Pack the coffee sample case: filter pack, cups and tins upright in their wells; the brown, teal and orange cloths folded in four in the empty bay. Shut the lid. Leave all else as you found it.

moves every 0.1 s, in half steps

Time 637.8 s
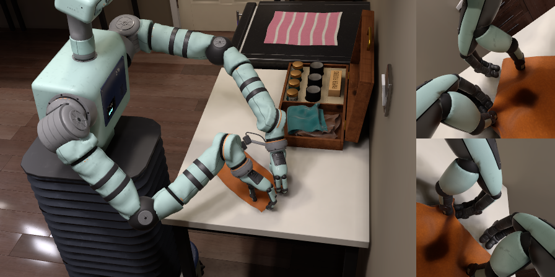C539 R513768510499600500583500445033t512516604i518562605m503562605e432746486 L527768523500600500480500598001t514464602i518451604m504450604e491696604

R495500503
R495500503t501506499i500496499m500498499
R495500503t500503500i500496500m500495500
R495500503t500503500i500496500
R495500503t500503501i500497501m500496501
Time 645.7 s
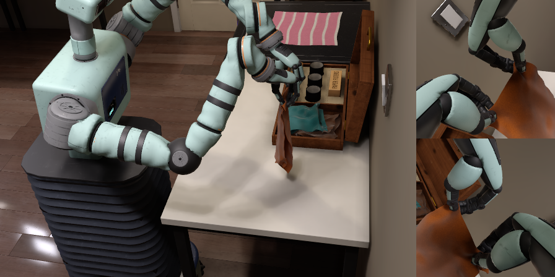C539 R533694526507600501599493514000t513530605i514543605m503540605e465702490 L538694545505600496420507560000t514463602i518451604m504452603e476632619

R498496501
L498496501
hold
hold
hold
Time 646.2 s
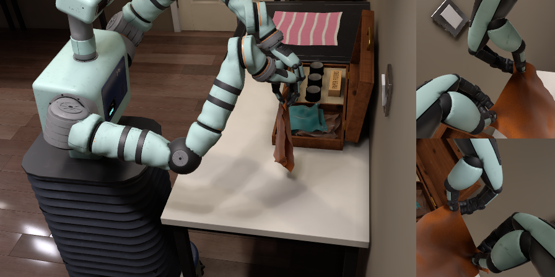C539 R534693526507600501599493514000t513530605i514543605m503540605e465701490 L538693545505600496420507560000t514463602i518451604m504452603e476632619

hold
hold
B501505500
B502516500
B503528499
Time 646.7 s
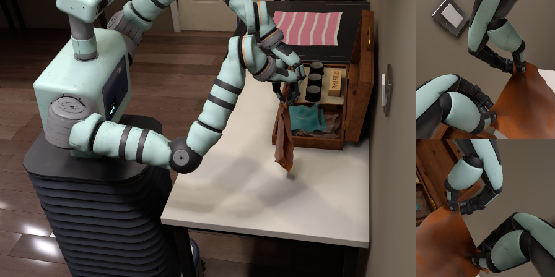C539 R534693527507600501599493514000t513530605i514543605m503540605e466701493 L538693546506600497420507560000t514463602i518451604m504452603e477632622

B504539499
B505549499
B506556498
B507560498
B507562498
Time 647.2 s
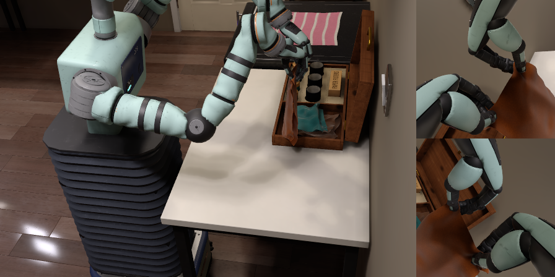C539 R544693557507600501599493514000t513530605i514543605m503540605e474701519 L549693576505600496420507560000t514463602i518451604m504452603e486632648

B506560499
B506556499
B505549499
B504540499
B503528499
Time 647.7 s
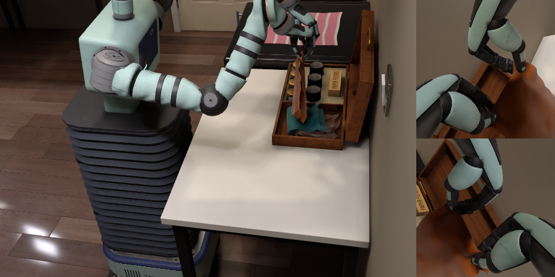C539 R553693584507600500599493513000t513530605i514543605m503540605e483702545 L558693602505600495421507561000t514463602i518451604m504452603e495632675

B502516499
hold
hold
hold
hold
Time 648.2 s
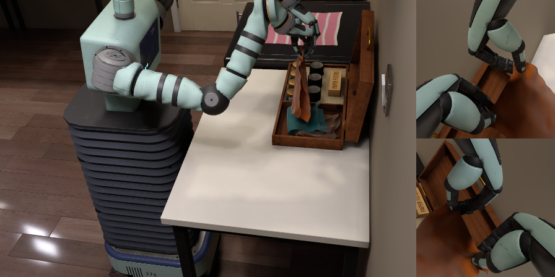C539 R553693583507600501599493513000t513530605i514543605m503540605e484702549 L558693602505600496421507561000t514463602i518451604m504452603e497632679

hold
hold
hold
hold
hold
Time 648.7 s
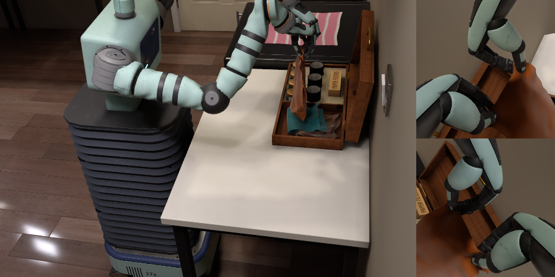C539 R554693584507600501599493513000t513530605i514543605m503540605e484701549 L558693603505600496421507561000t514463602i518451604m504452603e497632679

hold
hold
hold
hold
R503496501499500498500 L503496501499500498500
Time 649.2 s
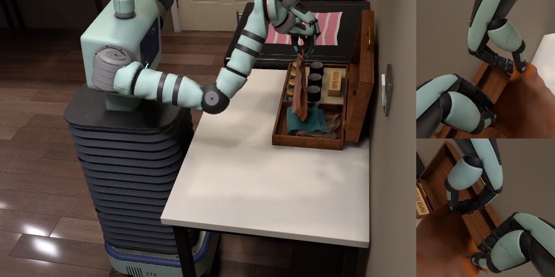C539 R554693584507600501599493513000t513530605i514543605m503540605e484702549 L558693603505600496421507561000t514463602i518451604m504452603e497632679

R511494499498500496500 L509496500500500496500
R518494500497498495500 L518494500502498495500
R524494499496498493500 L525492501501498493500
R529492499496500493500 L530492501500500491500
R531490500498500492500 L531492500500500491500
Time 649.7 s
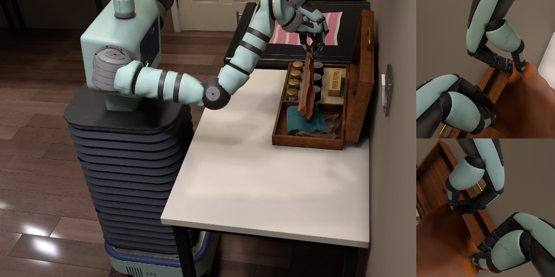C539 R561692584512599498598489514000t513530605i514543605m503540605e485699551 L566692603511599496421511560000t514463602i518451604m504452603e498634677

R530492498497498490500 L530494501500498491500
R529494496497498490500 L529494499499498489500
R531496495497500490500 L529496496499498489500
R531498495498500492500 L531500495498500492500
R530500493498500492500 L531500495498500492500
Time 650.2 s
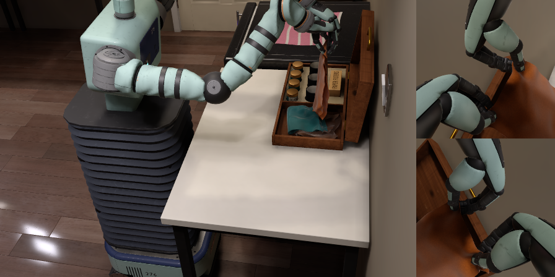C539 R571692583519598496597482515000t513530605i514543605m503540605e486695553 L575692602519598495421518559000t514463602i518451604m504452603e501638674

R529502492498500492500 L530502493498500492500
R528502493498500492500 L529502494498500492500
R526502493498500492500 L527502495499500494500
R520500494499500494500 L519500497499500494500
R512498496500500496500 L510500497
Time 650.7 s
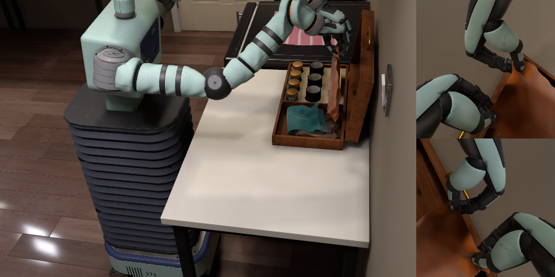C539 R578693581524597494596477516000t513530605i514543605m503540605e487693554 L583693600524597495423523559000t514463602i518451604m504452603e504644671

R504496498 L504498498
hold
hold
hold
hold
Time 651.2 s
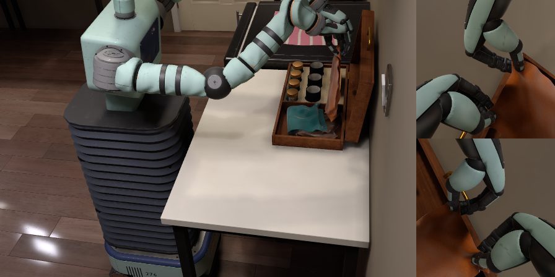C539 R579693581525597494596476515000t513530605i514543605m503540605e487692554 L584693600525597494423523559000t514463602i518451604m504452603e505645670

R495498498 Le496500493
L494496501
hold
hold
hold
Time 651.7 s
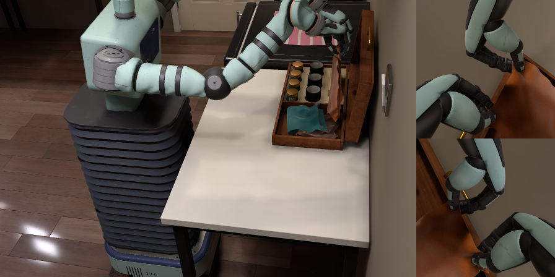C539 R579694581525597494596476515000t513530605i514543605m503540605e487693554 L583693600525597494423523559000t514463602i518451604m504452603e504644669

hold
hold
hold
hold
hold
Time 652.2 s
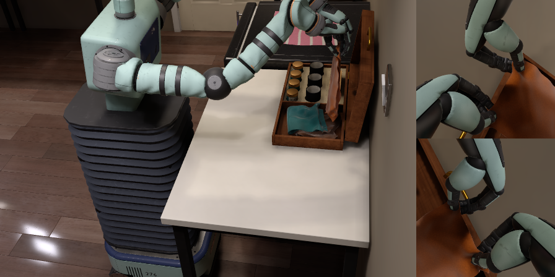C539 R579694581525597494596476515000t513530605i514543605m503540605e487693554 L583693600525597494423523559000t514463602i518451604m504452603e504644669

hold
hold
L496498502
hold
hold
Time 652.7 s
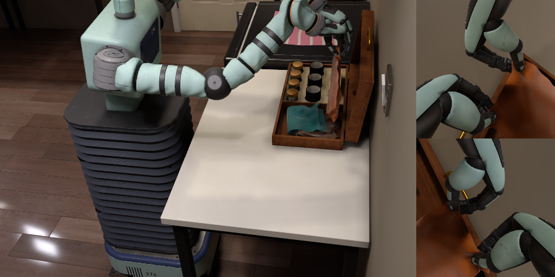C539 R579694581525597494596476515000t513530605i514543605m503540605e487693554 L583694600525597494423523559000t514463602i518451604m504452603e504644669

hold
hold
hold
R496504500 L496502500
R496512497 L496508500
R496522497 L497516499
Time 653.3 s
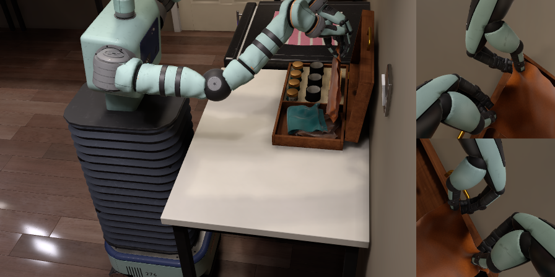C539 R579695581525597494596476515000t513530605i514543605m503540605e487694553 L583695600525597494423523559000t514463602i518451604m504452603e504644669

R496530497 L497522499
R495532498 L494526501
R491534500 L490528503
R483534502 L484528504
R479532504 L479526506e503504505
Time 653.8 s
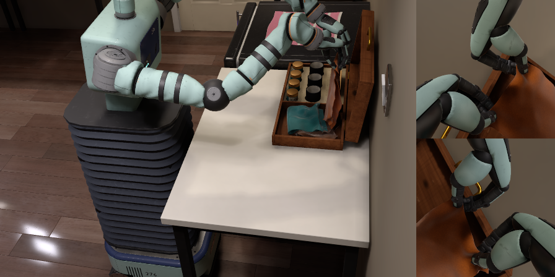C539 R578705581525597494596476515000t513530605i514543605m503540605e485702551 L582703600525597494423523559000t514463602i518451604m504452603e504645668

R475526504 L472524507e506506515
R471522504501500502500 L470522507501500502500e506506515
R469518505502500504500 L466518508e506504520
R467516506500500504500 L464516509500500504500e506504520
R465516507500500504500 L464516509e502500513
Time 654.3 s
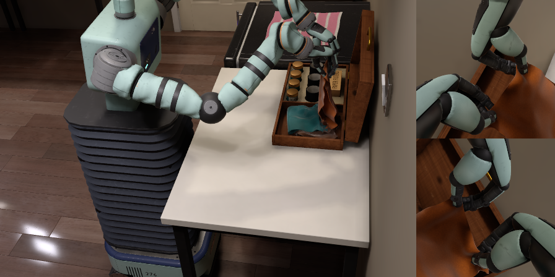C539 R570712582524597495596477515000t513530605i514543605m503540605e481710549 L574709601523597494422522559000t514463602i518451604m504452603e504644673

R467516506500500504500 L464518509502500504500e499498512
R467516506500500504500 L463516508502500504500e504504516
R467518506502500504500 L463518508502500504500e508512520
R468518507503500505500 L467518510500500504500
R470518507501500506500 L469520509501500506500
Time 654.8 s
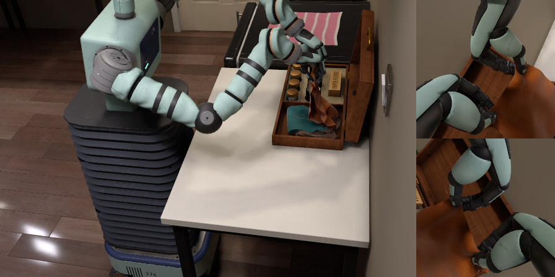C539 R562717584520598496597480515000t513530605i514543605m503540605e478717547 L565715603520598495422519559000t514463602i518451604m504452603e505644678

R470520507501500506500 L468522507501500506500
R471520506501500506500 L468522507501500506500
R471520506501500506500 L468522507503500505500
R471520506501500506500 L470522507503500505500
R471524504501500506500 L470522507501500506500
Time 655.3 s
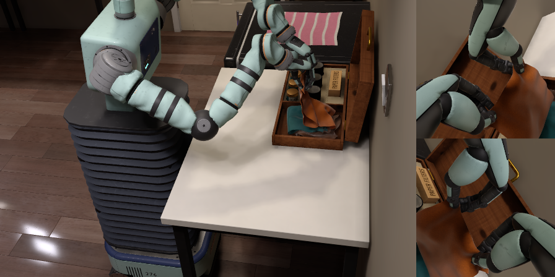C539 R554724586515599497598486515000t513530605i514543605m503540605e474723547 L557722605515599497421514559000t514463602i518451604m504452603e505644680

R473524505501500506500 L472524507501500506500
R476526506501500506500 L474526507501500506500
R478528505501500506500 L478528505501500506500
R479528504501500506500 L482528505503500505500
R481526503501500506500 L484526504501500506500
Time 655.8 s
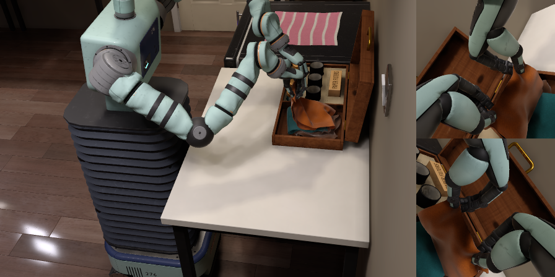C539 R548732587509600498599491515000t513530605i514543605m503540605e471729547 L551730607510600498420509559000t514463602i518451604m504452603e507647680

R487520502 L488520504501500506500
R492512502502500504500 L493512504
R494506501 L494504501
hold
R497496499
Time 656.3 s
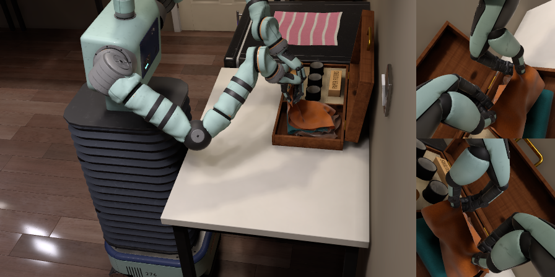C539 R546736588507600499599494514000t513530605i514543605m503540605e469731547 L549734607507600498420507559000t514463602i518451604m504452603e508649680

hold
hold
R504498500 L505498502
R511500499499498503500 L512500501501498502500e500500487
R517502498500498504500 L518502500500498504500
R523504497500498504500 L524502499501498506500
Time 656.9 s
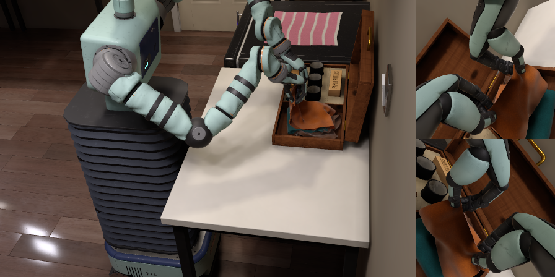C539 R549737587505600499599495515000t513530605i514543605m503540605e470729547 L552734607505600499419505559000t514463602i518451604m504452603e508649678

R527504500501496506500 L529506499501496506500
R529506499501496506500 L529506499501496506500
R528508497503496505500 L528508502501498506500
R526510498503498505500 L527508500502498504500
R526510498500498504500 L527512500502496504500
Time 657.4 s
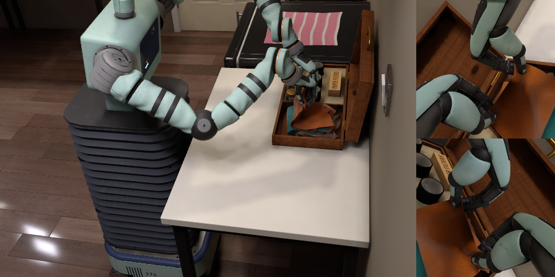C539 R557740587498600500598502518000t513530605i514543605m503540605e475724550 L560737606499600500418499557000t514463602i518451604m504452603e510654675

R526512498500496504500 L525514501500496504500
R524514499502496504500 L524516499500496504500
R523514497502498504500 L522516500501498506500
R521516498500498504500 L522518500501498506500
R520518499500498504500 L521520501502498504500
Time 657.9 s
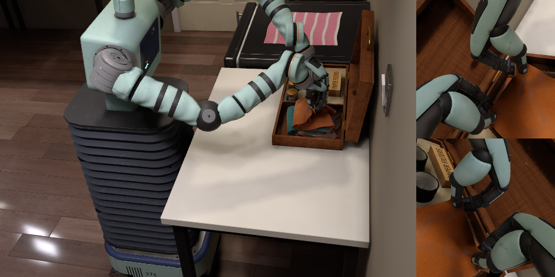C539 R564744587493600501597506521000t513530605i514543605m503540605e479719553 L567743606492600501416493554000t514463602i518451604m504452603e512664673

R520520499502498504500 L519520502502498504500
R518520500502498504500 L519520502500498504500
R515520499502498504500 L516524501502498504500
R513520500500498504500 L514524502502498504500
R511522499500500504500 L512524501
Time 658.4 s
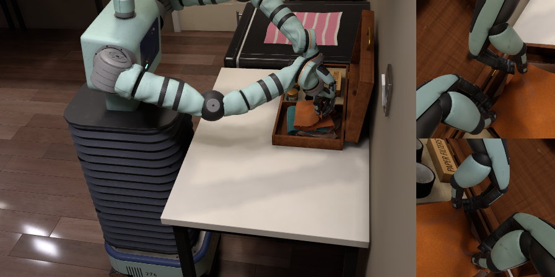C539 R570751587488599502597511524000t513530605i514543605m503540605e482713559 L573750606488599503416488553000t514463602i518451604m504452603e514675669

R509522500 L508522503
R504516500500500500500 L503516501500500500500
R500508500 L501510502
R497502499500500500500 L500502500500500500500
hold
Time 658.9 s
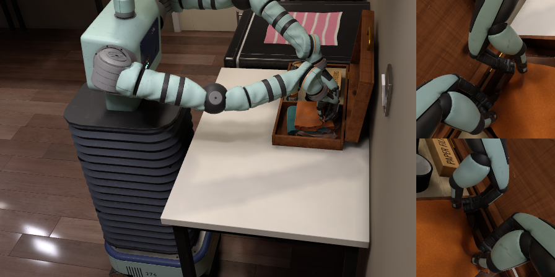C539 R572756587487599503596513523000t513530605i514543605m503540605e484710562 L575754606486599503416487552000t514463602i518451604m504452603e514681667

hold
hold
R496500500 L498500501
R499504498i502488495 L500504500
R501502497t501514495i503492497m501498498 L500504500499500498500t501494498i500507498m500502500
R500500500500500496500t500508498i503498499m501503499 L503502501500500496500
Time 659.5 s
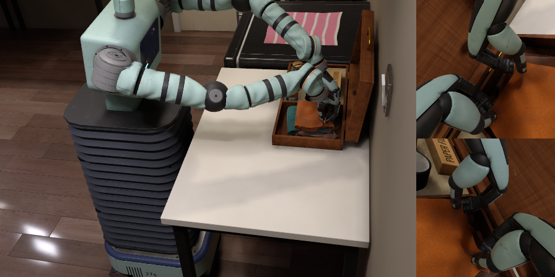C539 R572757586487599503596512523000t513530605i515543605m503540605e484709563 L576756605487599503416487552000t514463602i518451604m504452604e514682667

R502500499498500492500t500497499i502509500m500511500 L504500500499500494500t500498499i500505499m499500500
R504498498498500492500t499502500i501504500m500506501 L504498498498500492500t499505501i500499500m499497501
R505496497498500492500t498495499i501509499m500510500 L505496497497500490500t499512502i500493501m500492501
R505496497497500490500t499498500i501504500m500503500 L508494498497500490500t499510502i500495501m500496501
R505492497499500489500t500492500i500508500m500507500 L506492499498500492500t500511502i500492501m500493501
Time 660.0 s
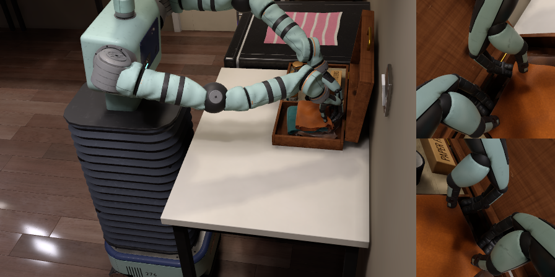C539 R575758586494600501597505523011t513528604i518551605m503552605e483711563 L579756605494600501415495553013t513472604i518447605m503447605e514682666

R502488499500500491500t500497500i500502500m500502500 L504488500498500492500t500504501i500498500m500498500e498492492
R497482499499500494500t500493500i500506500m500506500 L500482500498500492500t500505500i500496500m500495500e498484496
R495474498499500494500t500498500i500502500m500502500 L496474500499500494500t500501500i500499500m500499500
R493466499t500496500i500504500m500504500 L492466502t500503500i500497500m500497500
R490462503 L490462503
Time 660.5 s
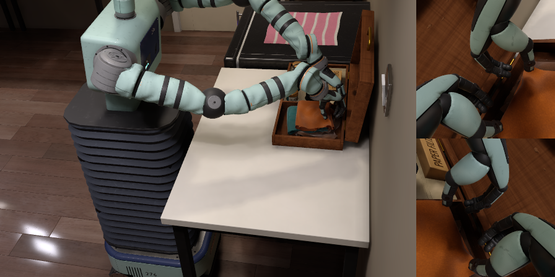C539 R576752585500600500597500523023t513522604i518557605m503557605e482713559 L580751605500600500415500553023t513478605i518443605m503443605e513676667

R486456503 L486458503
R481452503 L482452505
R478452505 L476452506
R476454506 L474454507
R473454505 L471454506
